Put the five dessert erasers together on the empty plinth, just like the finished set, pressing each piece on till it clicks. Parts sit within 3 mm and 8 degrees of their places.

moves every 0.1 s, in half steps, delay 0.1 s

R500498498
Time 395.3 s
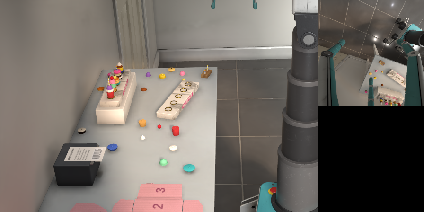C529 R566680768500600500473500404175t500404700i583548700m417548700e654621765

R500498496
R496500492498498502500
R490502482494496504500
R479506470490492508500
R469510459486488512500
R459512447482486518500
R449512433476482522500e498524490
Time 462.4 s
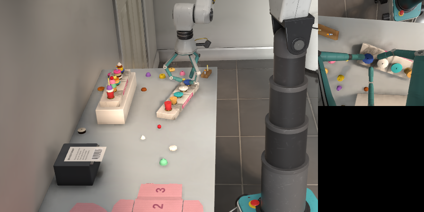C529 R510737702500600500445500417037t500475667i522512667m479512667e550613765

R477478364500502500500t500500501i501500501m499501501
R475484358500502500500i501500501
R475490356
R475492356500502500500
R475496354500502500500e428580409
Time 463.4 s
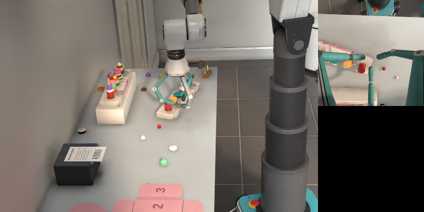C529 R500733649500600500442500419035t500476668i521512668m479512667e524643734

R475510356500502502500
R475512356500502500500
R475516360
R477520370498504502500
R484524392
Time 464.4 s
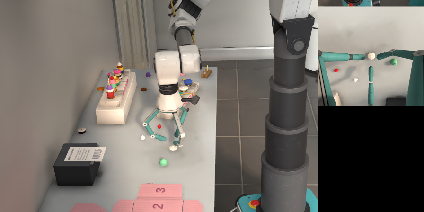C529 R492741605500600500440500420035t500476668i521512668m479512667e512657693

hold
R502498498
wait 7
R502516500
R502530500
R504538502e506506498
R502534500t500503500i497499500m502499500e504504498
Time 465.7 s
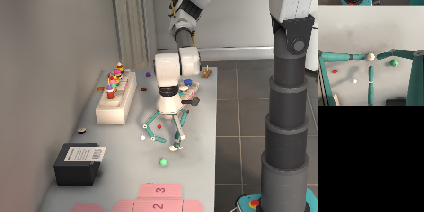C529 R492743605500600500440500420035t500476668i521512668m479512667e513658693

R502526500t500505500i495498500m504498500
R502518498t500505500i495498500m504498500
Rt500505500i496497500m504497500
Rt500505500i496497500m504497500
Rt500505500i496497500m504498500
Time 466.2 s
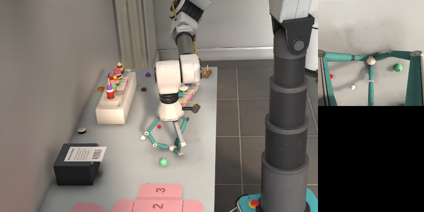C529 R492748605500600500440500420023t500483668i515509668m484509667e513659692

Rt500501499i498499499m502499499
Rt500502498i497499498m502499498
hold
R502492500
R502478502
R500460520
R499442552500498500500
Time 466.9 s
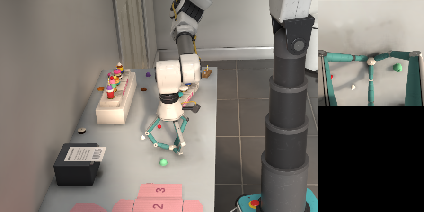C529 R492747605500600500440500420021t500484667i514509667m484509667e513658693

R498430586500496500500
R498424612
R498424626500496500500e506444626
R499428632500496500500
R499430636502494500500
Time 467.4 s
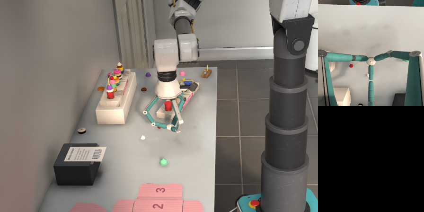C529 R491733624500600499441499419021t500484667i514509667m484509667e514650715

R499434638
R499440636502496500500
R499450632502496500500
R498466612
R500484586
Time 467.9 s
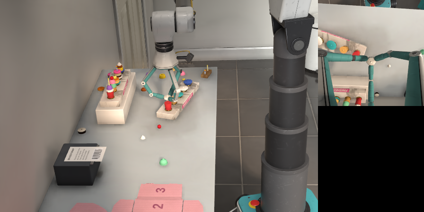C529 R490722649499600500444499417021t500484667i514509667m484509667e520639735

R501498554500498498500
R501502528
hold
R502498502502500500500
R502498498
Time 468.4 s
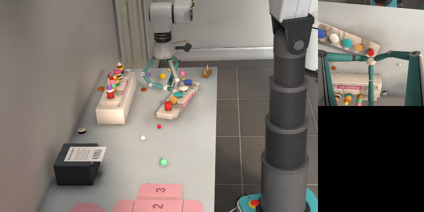C529 R490721661500600499445500416021t500484667i514509667m484509667e525633744

hold
hold
hold
Rt500501499i498497498m503499499
hold
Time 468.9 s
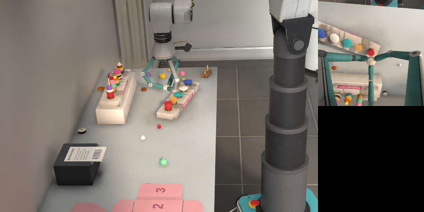C529 R490721661500600500445500417021t500484667i514509667m484509667e525633743

hold
R504516500
R504534500
R506556500
R504566498e508518494
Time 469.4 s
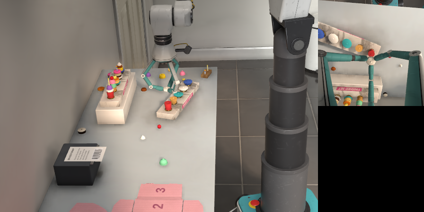C529 R490724661500600500445500417021t500483667i515508667m485509667e525634743

R502558498t500502500i497500499m502499499
R502544498
R502528498
R502516498
R502508498
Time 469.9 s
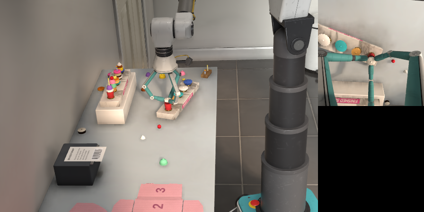C529 R491735661500600500445500417021t500483668i514509667m484509667e526638741

hold
hold
hold
R502504498t500503498i497497498m503498498
R502510498t500505497i495496497m506496497
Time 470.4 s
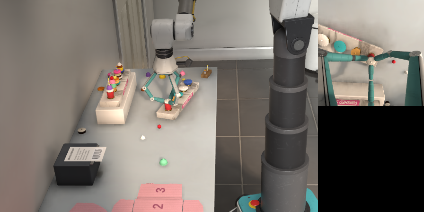C529 R490735661500600500445500417021t500484667i514509667m484509667e526638741

R502512498i494496497
hold
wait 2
R502498500t500503499i495498499m504498499
R502496500t500501500i498499500m502499500
Rt500499500i501500500m499500500
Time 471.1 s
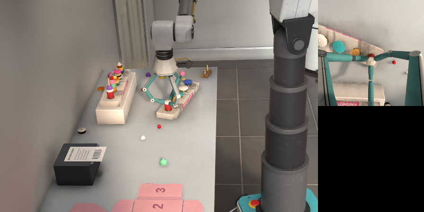C529 R491736661500600500445500416020t500484666i514508666m485509666e526638740

Rt500499500i501500500m499500500
R502494498t500498499i502501499m499501499
R502488498t500497500m498501500
R502478492t500497500i503502500m497502500
R500470482t500497500
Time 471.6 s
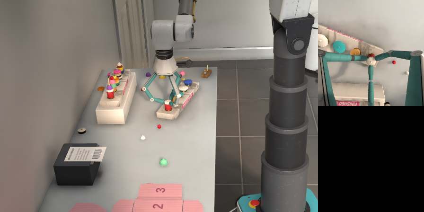C529 R491736661500600500445500417026t500481666i517510666m482510666e526638741

R499466456t500496501i504502501m498501501
R497466426500502500500m499501501
R494474396m499501501
R490482376500504500500
R489490366e446540397
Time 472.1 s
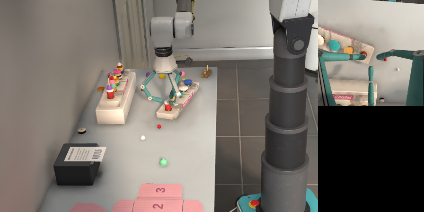C529 R490730651500600500444500417034t500476667i521512667m480512667e522641735

R489496362500504500500e448540389
R491502362e454536385
R489508360500504502500e462536381
R491512360e468532377
R491516360500504502500e474528374
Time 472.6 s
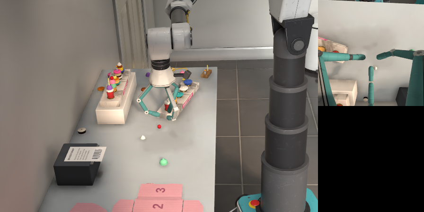C529 R487730625500600500442501418035t500476667i521512667m479512667e511649712

R491520362
R491524366
R492528374498502500500
R492530388
R494530416498502502500
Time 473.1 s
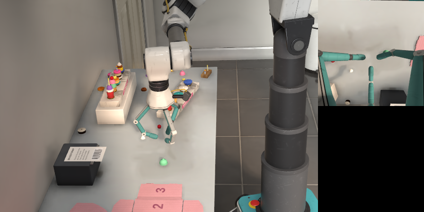C529 R485735598500600501441501419035t500476667i521512667m479512667e507654686

R497528442
R499520470500502502500
hold
hold
hold
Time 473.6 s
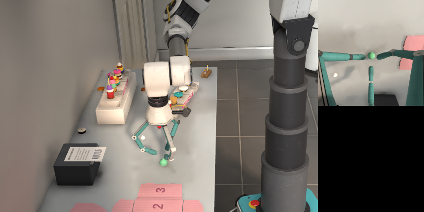C529 R483740587500600500440500420035t500476667i521512667m479512667e508655674

hold
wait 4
R502518498
R504536498
R504544498
R504536498t500503500i498499500m502499500
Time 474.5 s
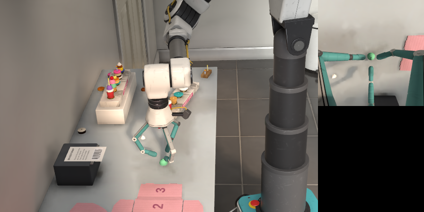C529 R484742586500600500440500420035t500476667i521512667m479512667e509656673

R502524498t500505500i496498500m504497500
R500518500t500505500i496498500
Rt500505500i496498500m504498500
Rt500505500i496498500m504498500
Rt500505500i496498500m504498500
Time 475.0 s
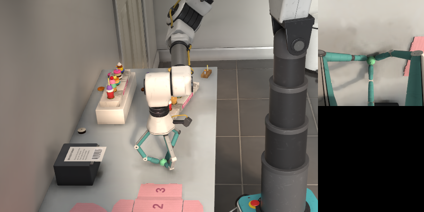C529 R484748586500600500440500420024t500482667i516510667m484509667e510658672

Rt500501500i500499500m501500500
Rt500502498i497498498m503498498
Rt500503497i496498497m504497497
Rt500503498i496498498
R502496498m504498498
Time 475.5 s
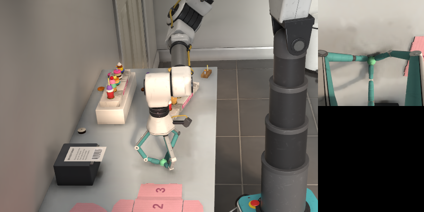C529 R484748586500600500440500420020t500485667i515509667m485509667e510658672

R502486500
R504472508
R507460534e487486546
R511452564500498500500
R514450596
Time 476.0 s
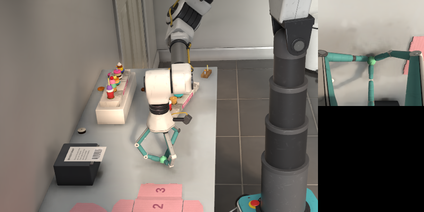C529 R484744589500600500440500420020t500485667i515509667m485509667e509656678

R516450618
R519452630500496498500
R521454634
R521456634e517466636
R521458634502498500500e521460634
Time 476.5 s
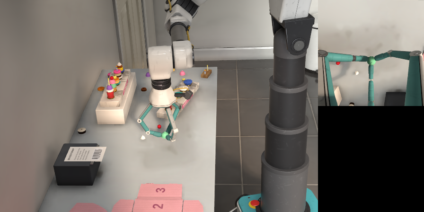C529 R487735613500600499442499419020t500485667i515509667m485509667e511653704

R521458634502498500500
R521460636502496500500
R521462636
R521464636t500502500i495499498
R521466636500498500500
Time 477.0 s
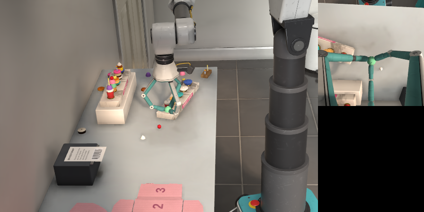C529 R491728637499600500443499418020t500485667i515509667m485509667e516645724

R521470634500496500500
R521476630
R518484618
R514494592502498498500
R509502564
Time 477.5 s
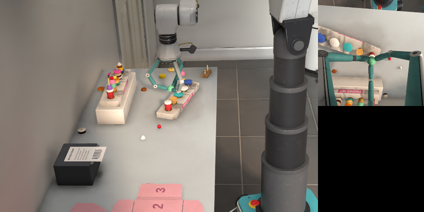C529 R494723663499600499444499417020t500485667i515509667m485509667e528632747

R507506534
hold
hold
hold
hold
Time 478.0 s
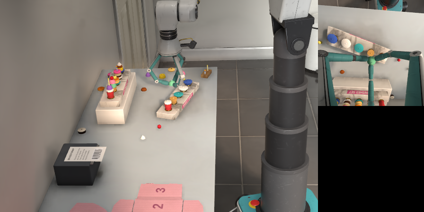C529 R495724672500600500445500416020t500485667i515509667m485509667e532628752

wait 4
R504514500e502494504
R504532502
R504554502
R504564500
R502558498i496497498m505499498
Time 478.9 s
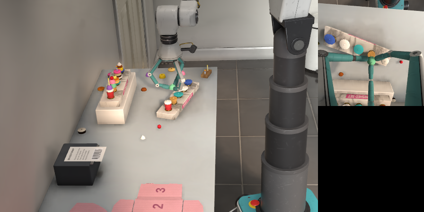C529 R496729672501600500445500417020t500485667i515509667m485509667e532629751

R502544498
R502528500500500502500
R502516498t500501499i496498498
R504508498m503498498
hold
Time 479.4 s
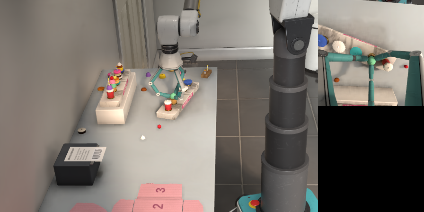C529 R496737672500600500445500416020t500485667i515509667m486509667e533633749

Rt500501500
hold
hold
R502504498t500504498i494498497m506498497
R502510498i494497497m507497497
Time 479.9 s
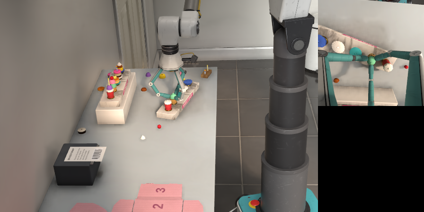C529 R496737672500600500445500416020t500484668i515509667m485509667e533633749

R502512498t500504498
Rt500504498i492496496m508496496
R502504500
Rt500505498i491496496m509496496
Rt500506497
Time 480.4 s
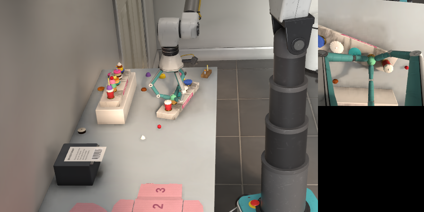C529 R496739672500600500445500416020t500485667i515509667m485509667e533633749

hold
Rt500503499i495498498m505498498
R502498500t500500501i500499500m500499500
Rt500499500i501500500m499500500
Rt500498500i502501500m498501500
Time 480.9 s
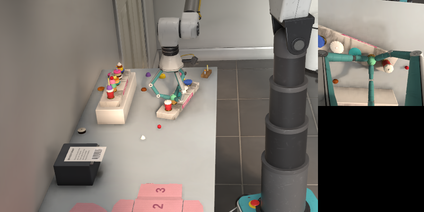C529 R496739672500600500445500416020t500485667i515509667m485509667e533633749

R502494498t500497500i502501500m498501500
R502490498t500497500i502501500m497502500
R502480500t500495500i503502500
R502470500m498501500
R502460518500502500500t500494500i504502500m496502500
R501454550500504500500t500495500
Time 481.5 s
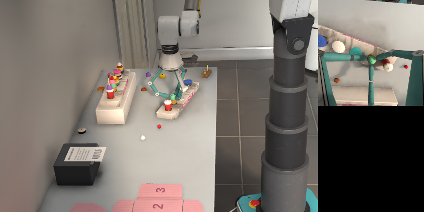C529 R496736673500600500445500416031t500479667i519511667m481511667e533632749

R502456588500506500500i502502500m497502500
R502468618500506500500i501501501
R503480634500506500500
R503492644500508500500
R501500646500508500500
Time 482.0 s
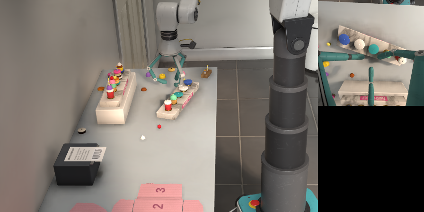C529 R496730689500600500442500418040t500474667i523513668m477513667e541620759

R503506648500508500500
R503510646500508500500
R503514646502508500500
R501518646502508500500
R503522646500508500500
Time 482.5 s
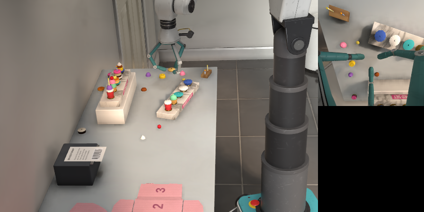C529 R496732721500600500437500422040t500474667i523513668m477514667e553603768

R503526640500508502500
R503530630500506502500
R502532608502506502500
R502532578
R501526548502504500500
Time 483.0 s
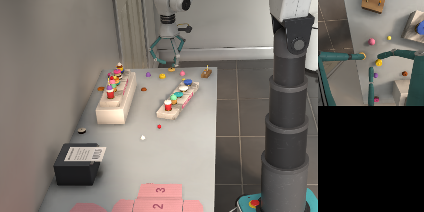C529 R496737745500600499434500425040t500474667i523513668m477514667e556598770

hold
hold
hold
hold
hold
hold
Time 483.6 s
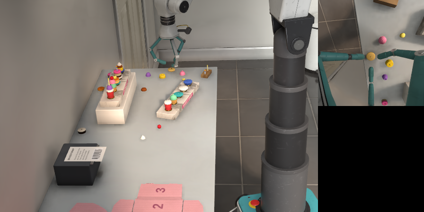C529 R496741752500600500433500426040t500474667i523513668m477514667e556600769

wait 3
R504514500
R504530500
R504538500
R502532500t500502501i497498500m502498501
R502522498t500505501i496497500m504497501
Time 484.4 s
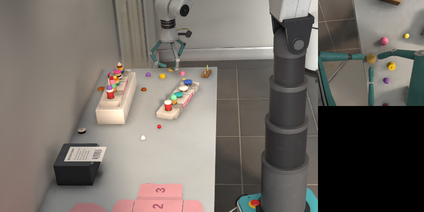C529 R496746752500600500433500426039t500474667i522513668m478513667e555603769

R502516498t500505500i496497500m504497500
Rt500506500i495497500m505497500
Rt500505500i495498500m505497500
Rt500505500i495498500m505498500
Rt500502498i497499498m502499498
Rt500503498i496497497m504498497
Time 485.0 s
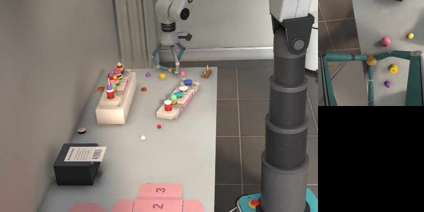C529 R496748752500600500433500426025t500482668i517510668m483510669e554605768

hold
R502490496t500502499i496498498
R502478494
R503462474
R507448444
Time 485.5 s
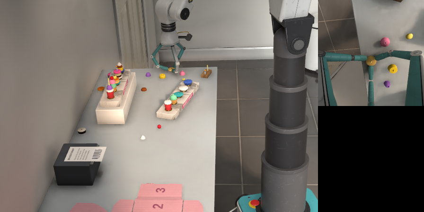C529 R496747752500600500433500426025t500481667i516509667m483510667e554604768

R508442408
R512440380
R511442366
R511444358498498500500
R511446356e478520490
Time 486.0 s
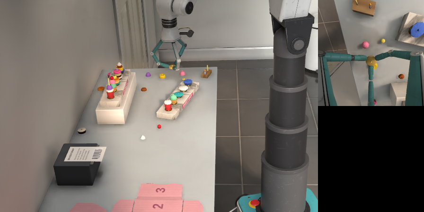C529 R498736732500600501433500426025t500481667i516509667m483510667e555602769

R511450354e474528489
R511454354e464538483
R513456354
R513462356
R511470362
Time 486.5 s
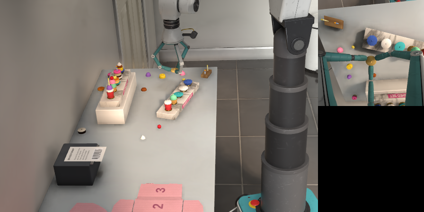C529 R499728707500600500434500425025t500481667i516509667m483510667e550608766

R510482382
R508496410
R507504442
hold
hold
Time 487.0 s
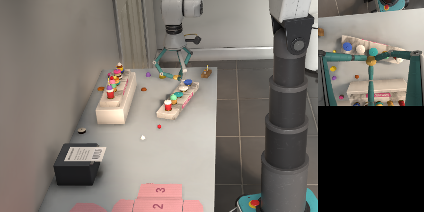C529 R501725685500600500434500425025t500481667i516509667m483510667e541620760

hold
R502498498
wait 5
R502516498
R502534500
R504556498
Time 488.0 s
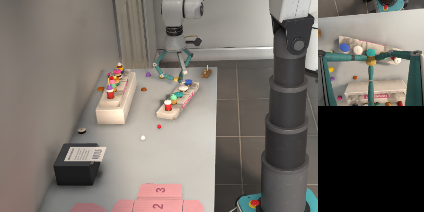C529 R501726683500600499434500425025t500481667i516509667m483510667e540621759

R502564500
R504558498
R502544498
R502528498
R502516498
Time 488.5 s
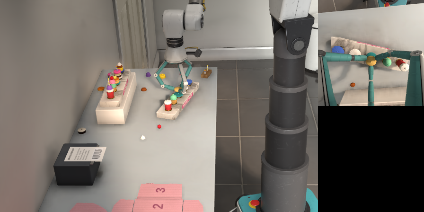C529 R501737684500600500434500425025t500481667i516509667m483510667e540626757

R502508498
hold
hold
hold
R502504500t500504498i495498498m505497498
R502512500t500506496i492496496m508496496
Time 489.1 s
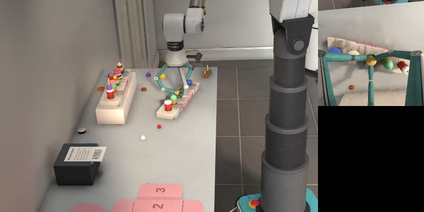C529 R501739683500600499434500425025t500481667i516509667m483510667e540628756

Rt500507496m508495496
Rt500506497i491495496
hold
R502502498
R502502498502500500500
hold
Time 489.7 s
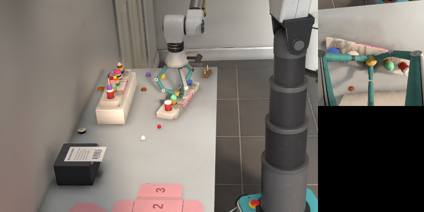C529 R501741683500600499434499425023t500482666i516509666m483509667e540628756

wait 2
R502498498t500503499i496498498m505498498
R502496498t500499500i499500500m501500500
Ri501500500m499500500
R502496500t500499500i501501500m499501500
R502492500t500498500i502501500m498501500
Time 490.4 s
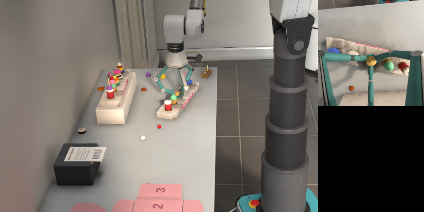C529 R501741683500600500434500425026t500481666i517510667m482509667e540629755

R502486500t500497500i502501500m498501500
R500478502500498500500i503501500m497502500
R498470512500496500500t500497500i503502500
R491466538500492500500e511452526
R483468568500490500500t500498501e519434536
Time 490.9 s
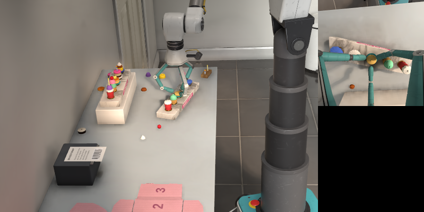C529 R501738684500600500434500425034t500477666i521511667m479512667e540627756

R476482598500486500500
R468494619500484500500
R467508631500484500500
R465514635500482500500
R465520635500482500500
